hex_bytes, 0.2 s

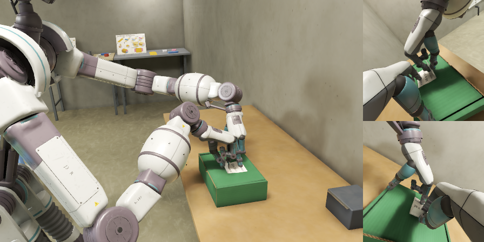R 136 557 1005, 14 99 3, 99 -14 2, 0, tips 22 48 153, 25 65 154, 9 55 81. L 184 569 1085, 1 100 2, -18 -2 98, 79, tips 21 9 153, 22 -127 154, 9 -55 93. Base. Camera 666, -2 36 93, 100 5 0

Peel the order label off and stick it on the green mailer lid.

7F37EE7FC81B80A801FFF7EC7D880E7F982480F80080080080080080080080080059E7FF7E87FF7F481E810800800800800800800
